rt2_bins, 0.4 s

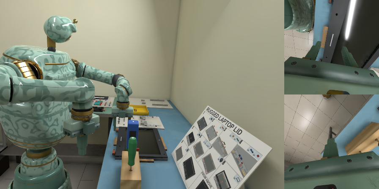R 368 -359 146, 0 0 -100, 55 84 0, 0. L 450 18 81, 0 1 -100, 99 11 0, 62. Base. Camera 574 -948 488, -3 98 -21, 100 4 7

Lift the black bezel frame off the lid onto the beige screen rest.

0 128 128 128 128 128 128 255 128 128 117 128 128 128 110 128 128 128
